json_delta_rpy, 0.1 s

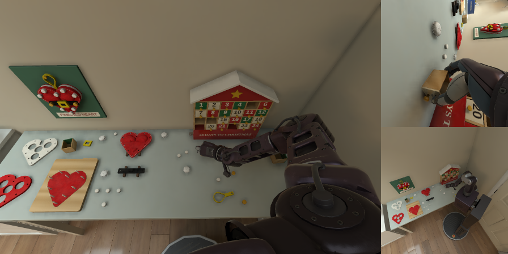R 462 -290 813, 52 -37 -77, 58 81 0, 54, tips 13 5 105, 20 72 106, 5 71 105, -8 34 55, -18 33 50. Base. Head -26 52. Camera 119 -36 1522, 56 -27 -79, -44 -90 0

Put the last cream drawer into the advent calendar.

{"arm": {"grip": 0.49, "thumb": {"thumb_x": 0.0, "thumb_y": 7.5, "thumb_z": -0.2}, "index": {"index_x": 0.0, "index_y": -1.9, "index_z": 1.0}, "middle": {"middle_x": -1.0, "middle_y": -2.9, "middle_z": -0.9}, "little": {"little_x": -0.2, "little_y": 0.0, "little_z": -1.0}}}
